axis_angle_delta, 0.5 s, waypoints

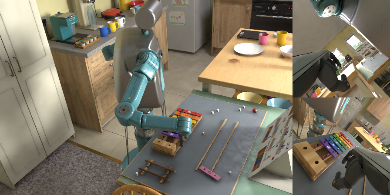R 201 -481 89, -8 3 -100, 36 93 0, 20, tips 17 22 106, 17 71 107, 6 44 74. L 158 319 183, 59 -49 -64, -49 42 -76, 19, tips 16 -23 106, 17 -71 108, 7 -44 74. Base. Camera 66 -1594 1098, -2 84 -54, 99 -4 -9

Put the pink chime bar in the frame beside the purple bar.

right position: 0.0 0.2 0.1; rotation: -0.91 -0.41 -0.09 0.1; gripper: 2.0; thumb: 0.0 0.0 0.0; index: 0.0 0.0 0.0; middle: 0.0 0.0 0.0
left position: 0.1 0.2 -0.1; rotation: -0.80 0.45 -0.40 0.2; gripper: 2.0; thumb: 0.0 0.0 0.0; index: 0.0 0.0 0.0; middle: 0.0 0.0 0.0
base: -0.2 -0.9 0.8
